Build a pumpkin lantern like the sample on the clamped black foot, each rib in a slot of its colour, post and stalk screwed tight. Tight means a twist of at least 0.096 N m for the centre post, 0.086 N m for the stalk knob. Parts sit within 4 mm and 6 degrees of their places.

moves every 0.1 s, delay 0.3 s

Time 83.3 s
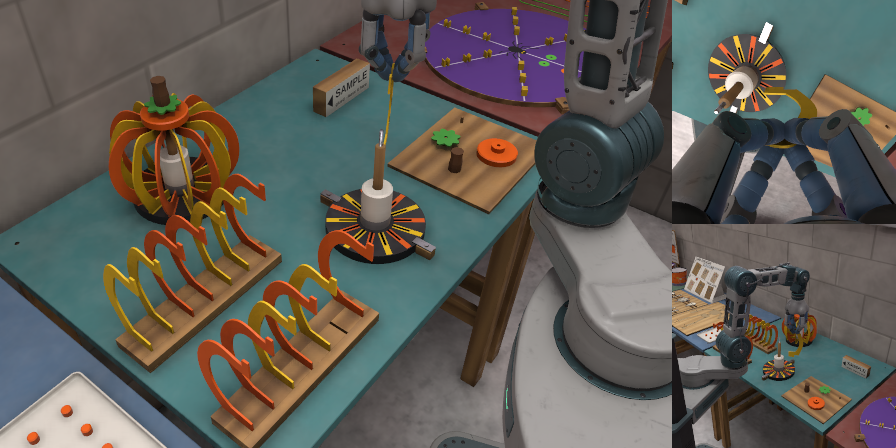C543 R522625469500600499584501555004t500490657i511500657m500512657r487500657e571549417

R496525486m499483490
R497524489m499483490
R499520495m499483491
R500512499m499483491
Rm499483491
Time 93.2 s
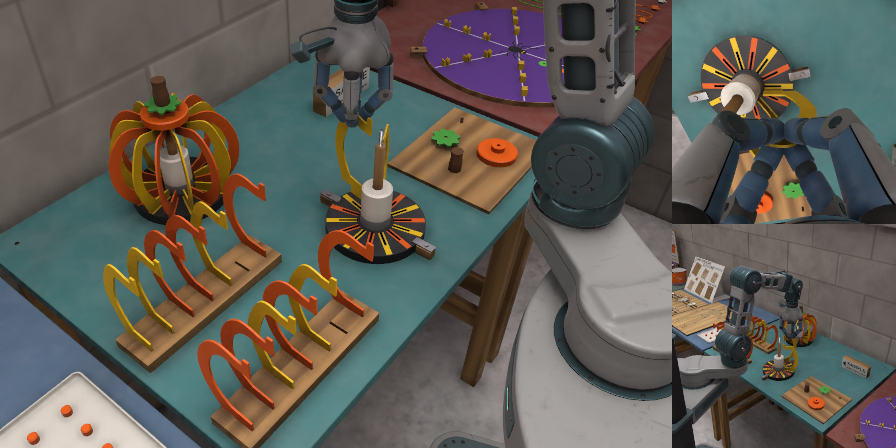C543 R507640460500600500509500600004t500489657i512500656m500512657r488500657e562551419

Ri485499492r518499490
Ri485499492r518499490
R501501500i485498492r518498490
R501502500500501500500i485498491r518498489
R501505500500502500500i485498491r518498489
R501508500i485498491m499483490r518498489
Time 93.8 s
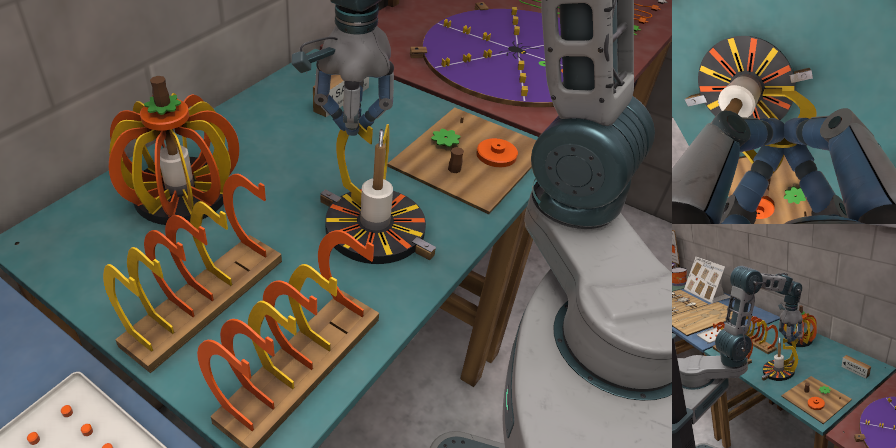C543 R508642460500600500510500599004t500489657i512500656m500512657r488500657e562551420

R500508500i485498491m499483490r518498489
Ri485498492m499483490r518498490
Ri485498492m499483490r518498490
Ri485498492m499483490r518498490
Ri485498491m499483490r518498489
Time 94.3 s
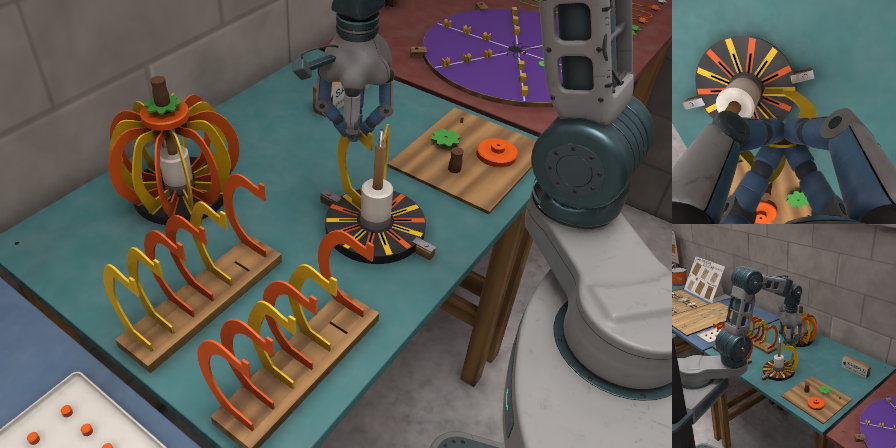C543 R508645460500600500512500599004t500489657i512500656m500512657r488500657e561551420

R500502500t500506497i492499496m500491495r509499495
R500506500t500499500i501500500m500499500r501500500
R500507500t500498500i502500500m500502500r498500500
R500504500t500496500i504500500m500504500r496500500
Rt500492500i508500500m500508500r493500500
Rt500491500i509500500m500509500r492500500
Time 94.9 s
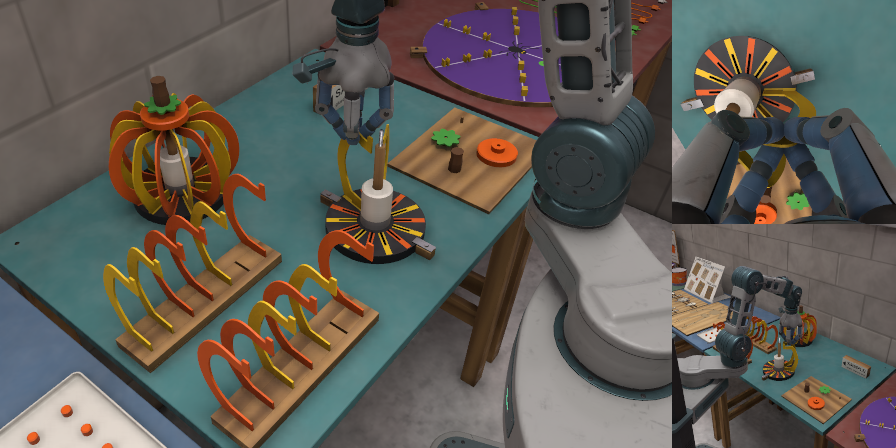C543 R508646460500600500512500599007t500487658i514500657m500513657r486500658e560552421

Rt500495499i504500500m500504500r496500499
Rt500499500r499500500
R500496500t500501500
R500488500
R499478496
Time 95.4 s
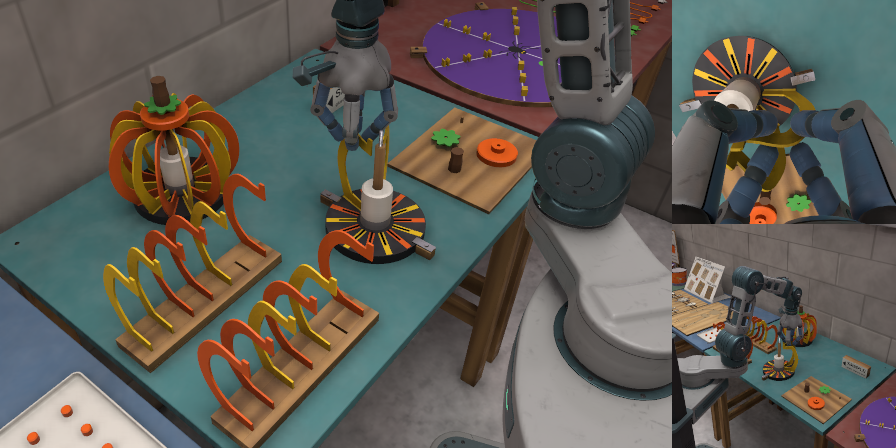C543 R508647460500600500512500599023t500479657i521500657m500521657r479500657e560552421

R498468490500499500500i500500501
R495466477500498500500
R492472462500496500500
R490481451500495499500
R489488446500495499500e509497484
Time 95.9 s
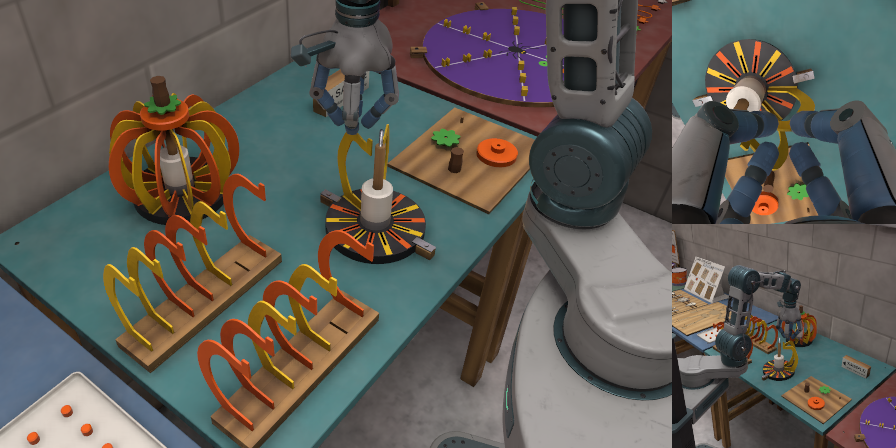C543 R507634456499600500511500599022t500479657i521500658m500521657r479500658e564550416

R488494445499495500500
R489497445499494500500
R488500444499494500500
R487501443499495500500
R488503444499495500500
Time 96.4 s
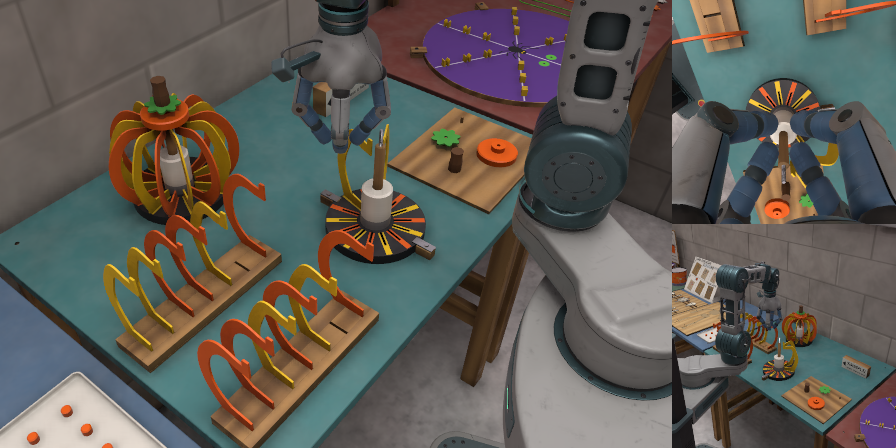C543 R501628425500600501500499600022t500479657i521500658m500521657r479500658e569548406

R489505445500495499500
R489511447500495499500
R489518451499495500500
R492525462499496501500
R496531478499498500500
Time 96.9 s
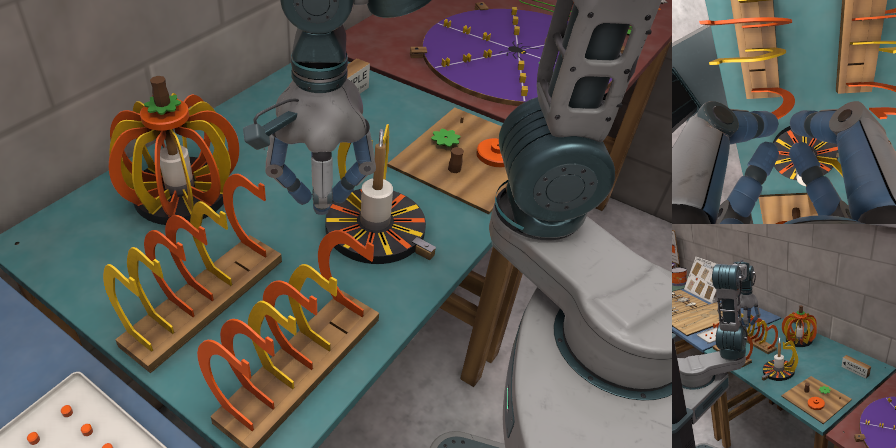C543 R495631398500600501492499600022t500479657i521500658m500521657r479500658e565548401

R498530491499499500500
R499524499
R500515501
R501506501
hold
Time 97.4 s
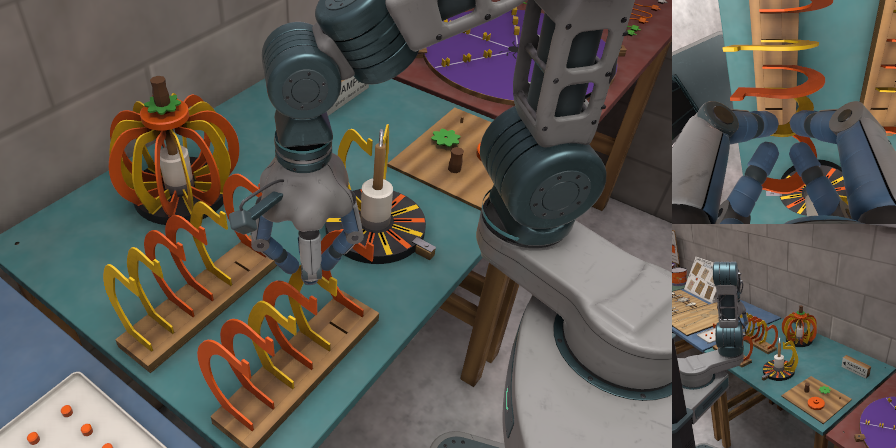C543 R493645387501600500488500599022t500479657i521500658m500521657r479500658e556548398

hold
hold
Rt500505500i494500500m500496500r505500500
hold
Rt500505500i494500500m500496500r506500500
Rt500505500i494500500m500496500r506500500
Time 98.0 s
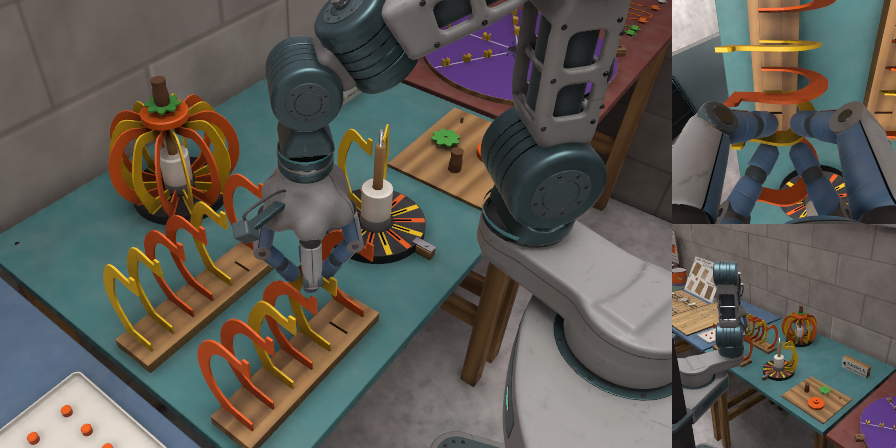C543 R493646387500600500488500599022t500480657i521500658m500521657r480500658e556548398

Rt500505500i494500500m500496500r506500500
Rt500503500i494500499m500496500r501500499
Ri497500498m500499499r503500498
Rt500506497i491500495m500493496r510500495
Rt500510494i485500491m500486492r517500491
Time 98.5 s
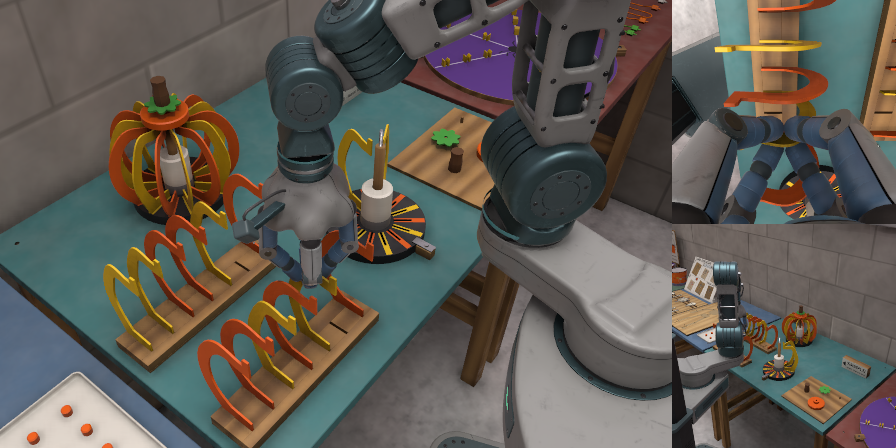C543 R493646387500600500488500599009t500487658i513500659m500515658r486500659e556548398

Rt500512493i481500489m500482490r521500489
R500496500i481500489m500484491r519500489
R500488500
R500476500
R500462500
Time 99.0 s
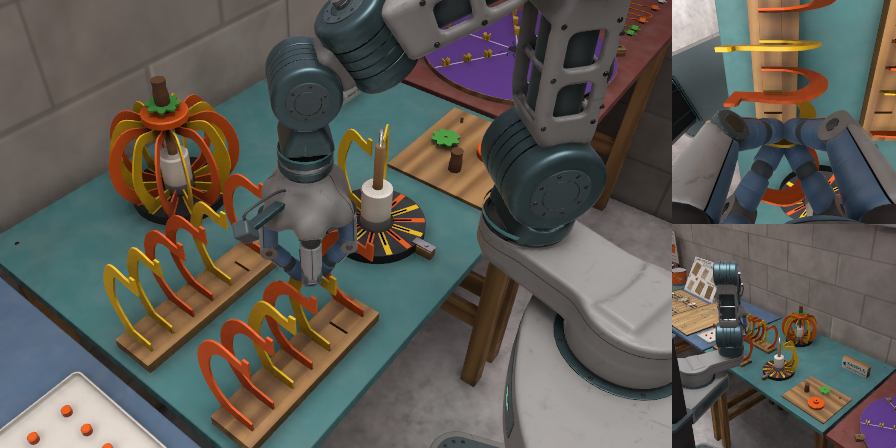C543 R493646387500600500488500599005t500489657i511500657m500513656r488500657e556548398

R500451503500499500500e515500506
R500446508500497500500
R501447516500495499500
R501450523500493499500
R502457533500489499500
